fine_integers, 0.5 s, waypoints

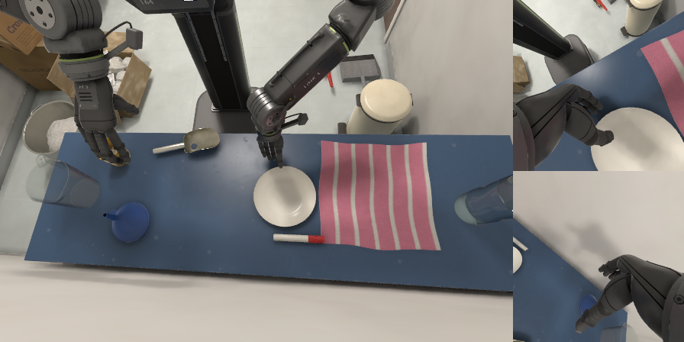R 544 20 337, 0 0 -100, 100 0 0, 81, tips 13 -10 103, 18 89 104, 3 90 105, -11 90 102, -24 88 86. L 479 289 56, 66 18 -73, 71 19 68, 41, tips 13 -13 105, 18 -66 106, 3 -67 105, -10 -67 102, -23 -70 92. Camera 751 306 750, -32 -11 -94, -5 99 -9
54366,2033,33700,-22222,-22204,45,8060,1252,-1035,10329,1776,8898,10428,330,8962,10528,-1056,8989,10218,-2367,8784,8577,47941,28872,5568,15615,20417,8037,4078,1278,-1270,10462,1761,-6564,10561,344,-6654,10535,-1047,-6670,10222,-2307,-7024,9186

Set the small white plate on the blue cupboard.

54353,2026,33702,-22211,-22202,21,8060,1252,-1034,10330,1776,8898,10428,330,8961,10528,-1056,8989,10218,-2367,8783,8577,47906,28839,5213,15620,20388,8014,2137,1284,-2192,10339,1761,-5721,10462,345,-5983,10485,-1047,-5974,10226,-2301,-6097,9179
